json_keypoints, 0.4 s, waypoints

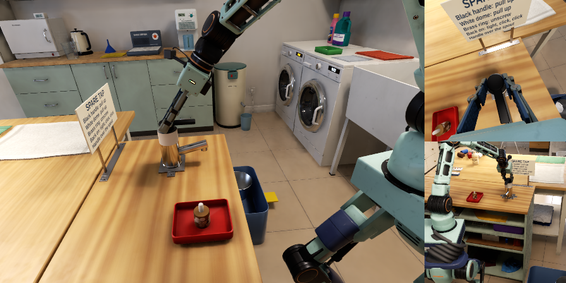R 542 -357 931, 55 -14 -82, -23 -97 0, 41. Base. Camera 563 259 1206, -21 -84 -50, -96 27 -4
{"arm": {"points": [475.4, -340.6, 1029.3, 549.0, -327.6, 930.5, 534.7, -386.5, 930.8]}, "base": [0.0, 0.0, 0.000]}

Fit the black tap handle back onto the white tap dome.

{"arm": {"points": [475.0, -340.4, 1031.9, 551.3, -316.3, 933.2, 532.4, -397.9, 934.1]}, "base": [-0.2, 0.2, 0.000]}
